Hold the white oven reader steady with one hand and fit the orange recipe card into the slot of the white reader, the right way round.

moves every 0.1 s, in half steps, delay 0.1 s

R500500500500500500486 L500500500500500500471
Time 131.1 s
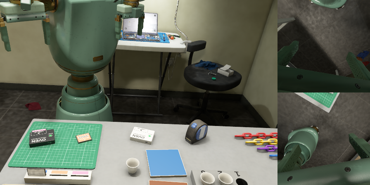C529 R420565430500600500428500431110e352533441 L496572501500600500572500569110e552511546

R520500497500506500500 L505498489499496502500
R551498488500518500500 L516494472495488504500
R582498479500528500500 L528492454492482507500
R604500472500534500500 L536490442491478509500
R615500469498538499500 L541488433490474511500
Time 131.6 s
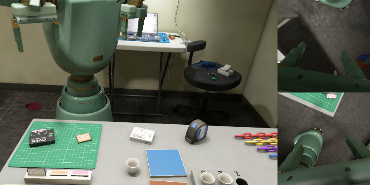C529 R432565427499600500419499442096e359526437 L500571494497600497565505576081e553513547

R617498468499540497500 L541488429491472513500
R622498468499542497500 L542488427490472515500
R622500468499542497500 L543488425491472513500e503526490
R622500468498542499500 L543486425491472513500
R619498469496540498500 L543486425491472513500
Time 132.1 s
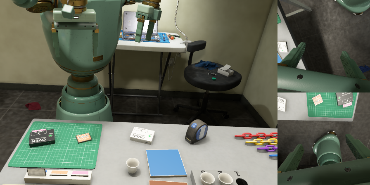C529 R463565419499600501403499475096e388513429 L512568475487598488543517589081e554517545

R619498469497540496500 L541486429490472515500
R619498469497542496500 L539488432493474514500
R615500469499540497500 L535488439494478512500
R607500471498536499500 L530490446494480512500
R588498477496530498500e602528525 L524492456495482511500
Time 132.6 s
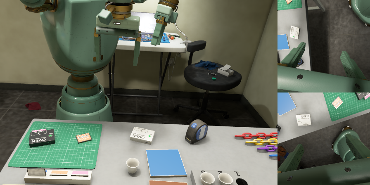C529 R493565410499600501401499510096e421510431 L522566458478595479519526595081e551521540

R570498482496524498500e584538525 L519490463495486509500
R544500489499516497500e554532516 L513492475497492505500
R519500494e522512509 L504496488499496502500
hold
R499496502
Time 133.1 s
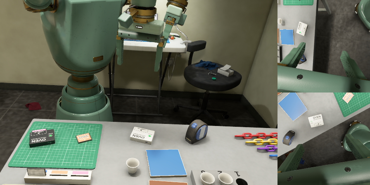C529 R506565407500600501403500525096e440516437 L526564451475594475509528596081e549523536

hold
hold
R500500500 L499502502
R498506499e500512496 L499508502e504512500
R500520500e499528488 L500520500e508526497
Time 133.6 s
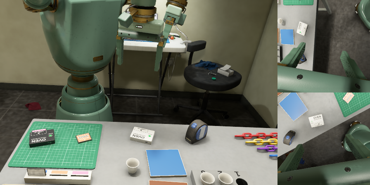C529 R506565407500600500403500525096e440516437 L526565451475593475509528595081e549523536

R500534500e496542482 L501534498e513538496
R501546498e496548478 L501544498e516544495
R500552500e494552477 L500550500e518550496
R499542502502500501500e497544480 L499542502e515542497
R499532502e497536483 L499534502e515534497
